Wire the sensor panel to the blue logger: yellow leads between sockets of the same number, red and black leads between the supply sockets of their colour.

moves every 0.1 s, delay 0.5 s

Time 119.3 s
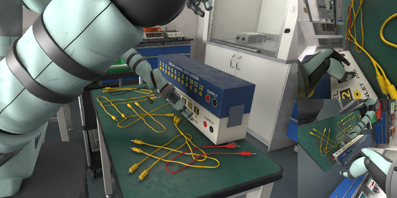C523 R526504374554580475476544587008t513525605i513554605m506537563e495495307 L536603440563575519465505594013t513479605i513442605m506463563e448535490

hold
Lt500497500i499501500
Li499503500
Li500501500
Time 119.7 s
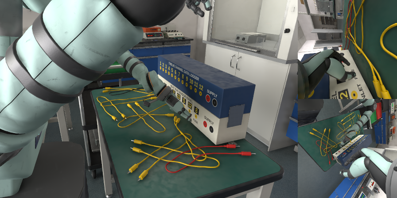C523 R526504374554580475476544587008t513525605i513554605m506537563e495495307 L534604439562574526456505590013t513479605i513442605m506463563e446541492

Lt500492498i501507498m500500498
Lt500499500i500501500m499500500
Lt500495499i500505499m500500499
L499498499t501491497i501509498m500500497
L499497499t500501500i500499500m500500501
L499497499t499505501i499496501
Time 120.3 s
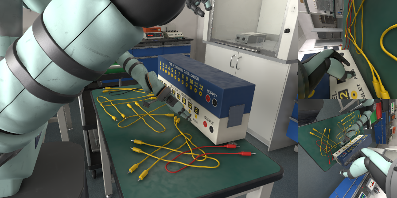C523 R526504374554580475476544587008t513525605i513554605m506537563e495495307 L534604439562574526455505589010t513476605i513444605m506463563e446542492

L499497499t499507502i499494502m500500502
L498495499
L497494499
L496492498
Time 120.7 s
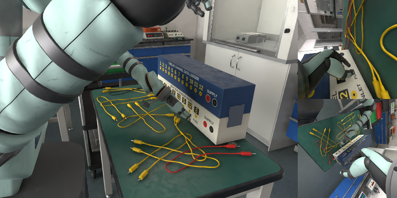C523 R526504374554580475476544587008t513525605i513554605m506537563e495495307 L534604439562574526455505589001t513470603i513450604m505463561e446542492

L496490498
L497491498
L497494498
L498496499
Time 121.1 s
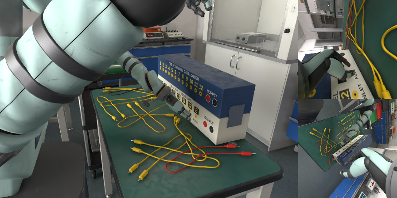C523 R526504374554580475476544587008t513524605i513554605m506537563e495495307 L533603439562574526455505589007t512474604i513446605m505463562e446541492

hold
hold
L498495498
L496491497
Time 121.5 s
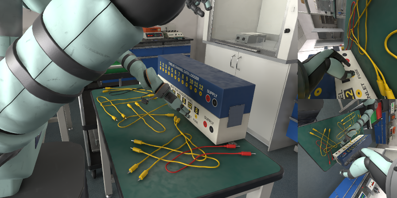C523 R526504374554580475476544587008t513524605i513554605m506537563e495495307 L532600438562574526455505589008t512475604i513446605m505463562e445539492

L493487497500499501500
L491485497500497501500
L492488499500494500500
L494494502501491501500
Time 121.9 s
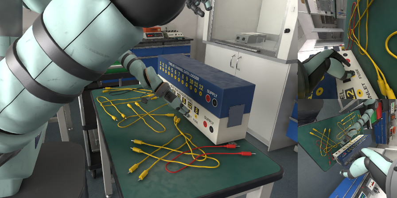C523 R526504374554580475476544587008t513525605i513554605m506537563e495495307 L532599438562574526455505589008t512475604i513446605m505463562e445538492

L497501506501487501500
L498506508501484501500
L498508508501483501500
L499509509501483502500
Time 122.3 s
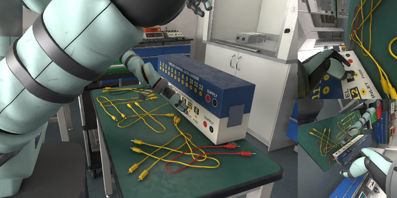C523 R526504374554580475476544587008t513525605i513554605m506537563e495495307 L529595437561574528453505588008t512475604i513446605m505463562e443535493

L499509509501483502500
L498509510501483501500
L499509509501483501500e513506493
L499509509501483502500
